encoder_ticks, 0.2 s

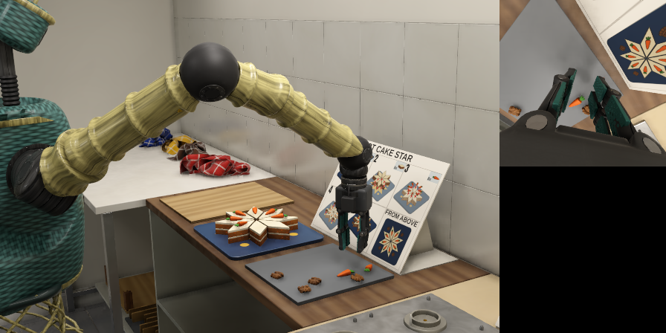R joints 143 47 10 94 -53 -58 -19, 732 -534 75, 0 1 -100, 52 -85 -1, 34. Torso joints 590. Base. Camera -272 -1744 677, 49 84 -25, 86 -51 -4
3672,2580,2167,3122,1447,1389,1828,34,590,0,0,2048

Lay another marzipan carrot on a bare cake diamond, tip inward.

3645,2594,2173,3078,1443,1383,1782,34,590,0,0,2048
